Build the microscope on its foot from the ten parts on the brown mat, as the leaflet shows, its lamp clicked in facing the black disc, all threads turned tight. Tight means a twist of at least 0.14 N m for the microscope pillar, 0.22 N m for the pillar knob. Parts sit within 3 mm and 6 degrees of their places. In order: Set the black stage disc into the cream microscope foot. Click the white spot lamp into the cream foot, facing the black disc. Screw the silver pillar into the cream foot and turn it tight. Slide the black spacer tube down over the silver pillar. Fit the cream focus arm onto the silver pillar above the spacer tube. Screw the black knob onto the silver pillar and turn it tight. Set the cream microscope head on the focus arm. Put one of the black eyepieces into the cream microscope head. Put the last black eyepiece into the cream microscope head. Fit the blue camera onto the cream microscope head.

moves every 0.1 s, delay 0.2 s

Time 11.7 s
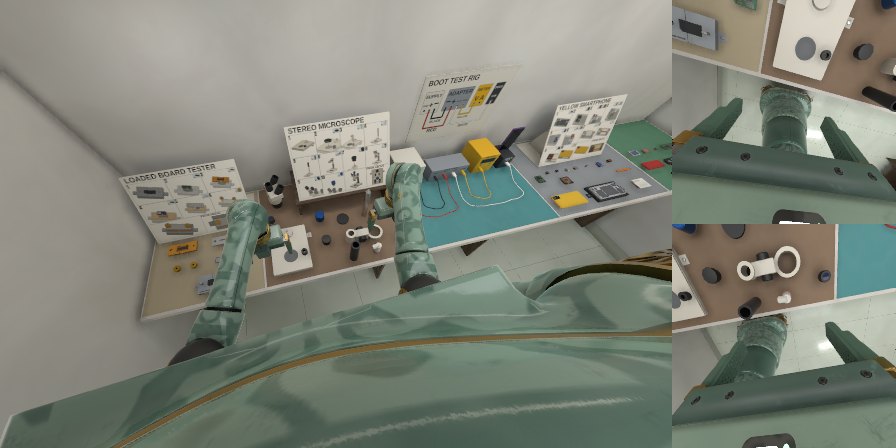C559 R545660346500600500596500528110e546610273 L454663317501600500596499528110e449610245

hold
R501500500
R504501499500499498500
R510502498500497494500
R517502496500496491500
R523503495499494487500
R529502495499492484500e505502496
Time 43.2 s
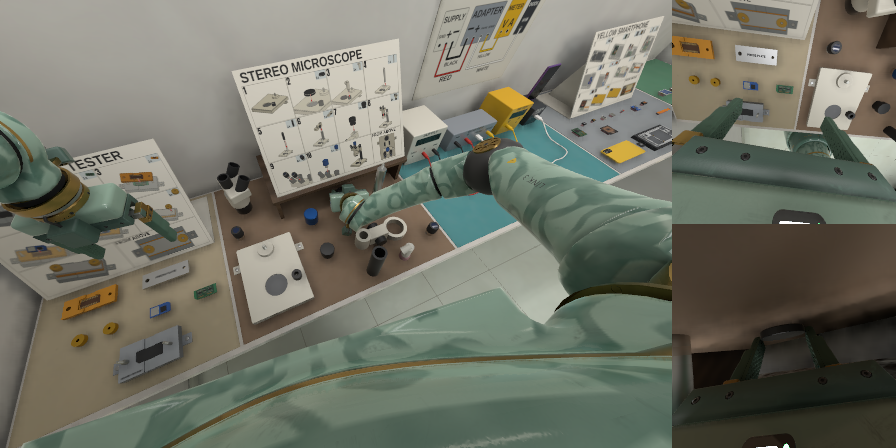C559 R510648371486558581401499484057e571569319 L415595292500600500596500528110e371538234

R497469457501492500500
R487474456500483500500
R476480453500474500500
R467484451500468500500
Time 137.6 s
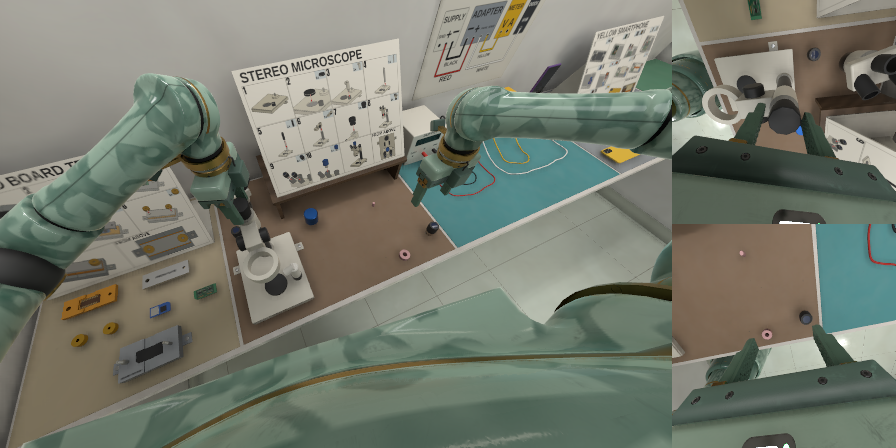C559 R561611335500600500591500541077e622540299 L454601315501600499483501599051e403568271

L500499500501443500500
L500499500501443500500
L500499500501443499500
L500499500501444499500e495486501
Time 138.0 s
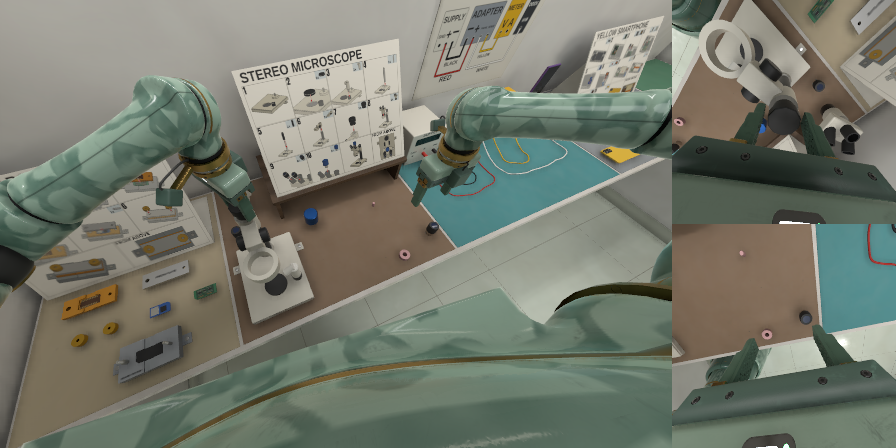C559 R561611335500600500591500541077e622540299 L454601315500600500414500550051e400561271

L500499500500443499500
L500499500500443499500
L500499499500443499500
L500499499501444499500
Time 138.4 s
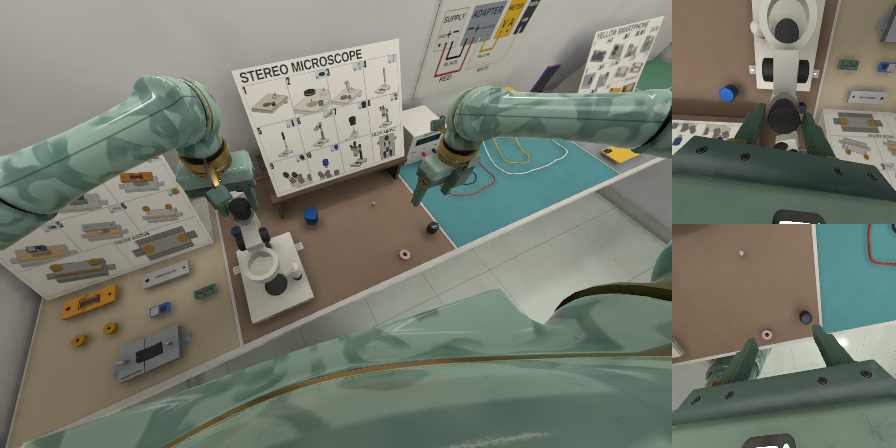C559 R561611335500600500591500541077e622540299 L454600315500600500406500466051e397554272

L500499500501444500500e499487501
L500499500500443499500
L500500500500443499500
L500500499500444499500
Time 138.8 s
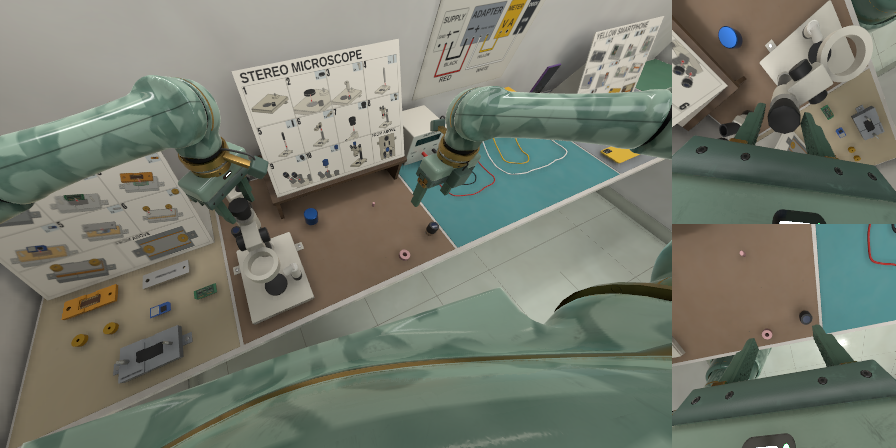C559 R561611335500600500591500541077e622540299 L454601315500600500465500406051e396547273

L501499499500444499500
L500499500500444499500
L500499500501444499500
L500499499501443499500
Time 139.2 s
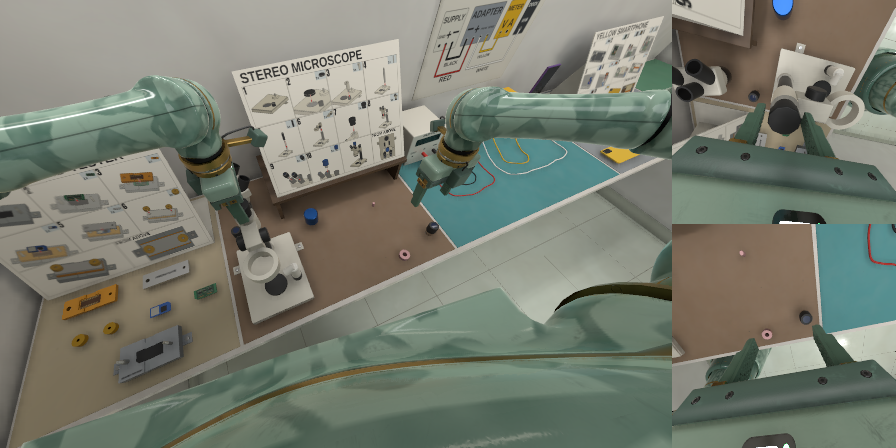C559 R561611335500600500591500541077e622540299 L454601315500600500549500413051e396540273

L500499499500443499500
L501499500500443499500e502488501
L501499500500444499500
L500499500500444499500
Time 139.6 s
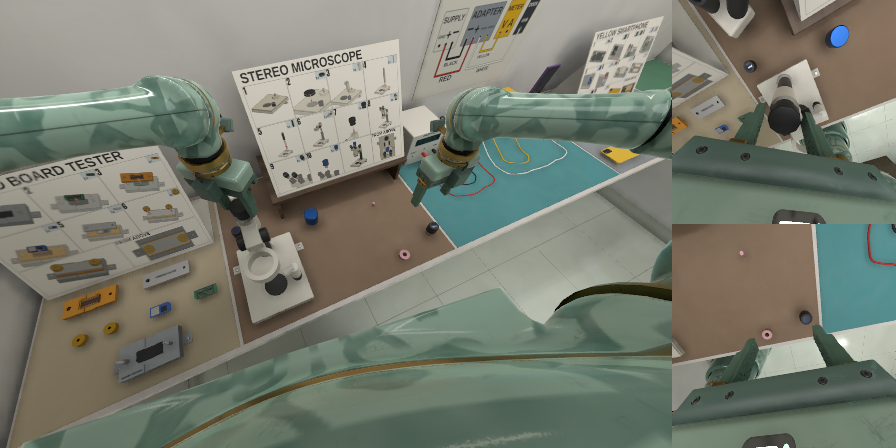C559 R561611335500600500591500541077e622540299 L454601315500600500598500481051e396533274

L499500499501444499500
L500500499501447499500
L501499500500467499500
L500499500
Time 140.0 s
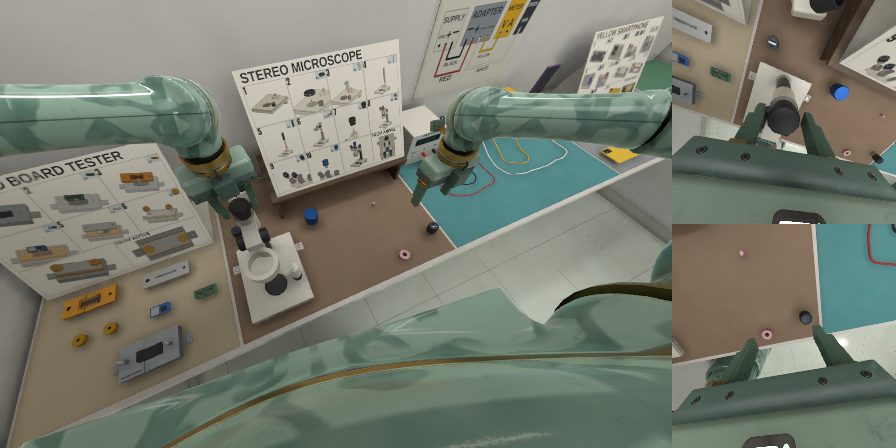C559 R561611335500600500591500541077e622540299 L454601315500600500584500554051e398527274

L499500499500499500500
hold
L500499500500501500460
L501499500500505500460
